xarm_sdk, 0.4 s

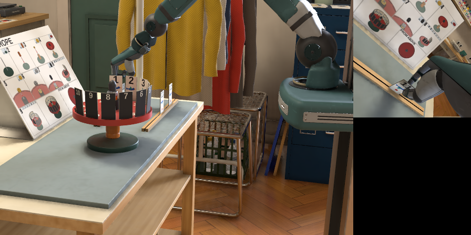R 647 -204 85, -2 -6 -100, 96 -27 0, 4, tips 15 33 124, 15 61 126, 6 44 74. Camera 363 1689 541, 5 -96 -28, -100 -6 2
arm.set_servo_cartesian([646.7, -204.4, 84.9, -179.7, 3.7, 74.6])
arm.set_gripper_position(38)
arm.move_thumb(15.4, 33.0, 124.2)
arm.move_index(15.5, 60.6, 125.7)
arm.move_middle(6.2, 43.9, 73.9)

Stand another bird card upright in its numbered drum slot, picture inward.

arm.set_servo_cartesian([646.8, -204.3, 79.8, -179.8, 3.6, 74.7])
arm.set_gripper_position(0)
arm.move_thumb(14.5, 40.0, 124.2)
arm.move_index(16.3, 50.8, 125.7)
arm.move_middle(6.1, 44.0, 73.9)
